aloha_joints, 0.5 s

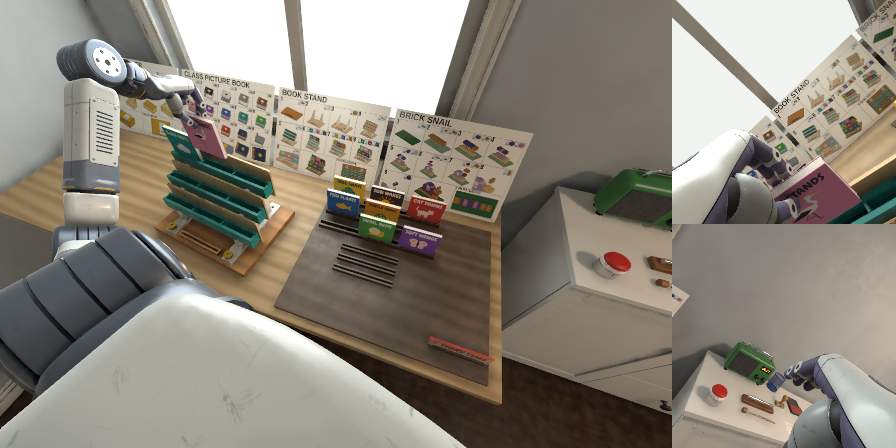R joints -29 64 31 130 36 -42 38, 501 -405 380, 53 0 -85, 85 0 53, 96, tips 15 -12 123, 21 106 124, 4 106 125, -13 107 122, -28 104 102. L joints -7 54 56 92 62 -84 -22, 400 688 375, 17 6 -98, -97 -16 -18, 7, tips 15 -34 124, 24 -56 125, 5 -56 125, -10 -43 56, -22 -42 51. Torso joints 809. Base. Head 37 52. Camera 109 45 753, 49 36 -79, 60 -80 0
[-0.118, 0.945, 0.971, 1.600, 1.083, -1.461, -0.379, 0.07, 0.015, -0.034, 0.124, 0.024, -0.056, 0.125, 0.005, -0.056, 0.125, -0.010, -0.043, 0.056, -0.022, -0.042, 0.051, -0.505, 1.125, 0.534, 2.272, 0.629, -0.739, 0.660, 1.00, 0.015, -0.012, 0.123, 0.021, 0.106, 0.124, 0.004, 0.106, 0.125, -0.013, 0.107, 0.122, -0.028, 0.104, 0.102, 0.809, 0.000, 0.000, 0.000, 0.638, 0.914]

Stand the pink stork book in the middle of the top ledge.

[-0.151, 0.867, 0.979, 1.563, 1.065, -1.401, -0.477, 0.00, 0.017, -0.052, 0.118, 0.022, -0.049, 0.122, 0.005, -0.047, 0.121, -0.010, -0.043, 0.056, -0.021, -0.041, 0.051, -0.505, 1.125, 0.534, 2.273, 0.628, -0.741, 0.660, 1.00, 0.015, -0.012, 0.123, 0.021, 0.106, 0.124, 0.004, 0.106, 0.125, -0.013, 0.107, 0.122, -0.028, 0.104, 0.102, 0.809, 0.000, 0.000, 0.000, 0.637, 0.914]
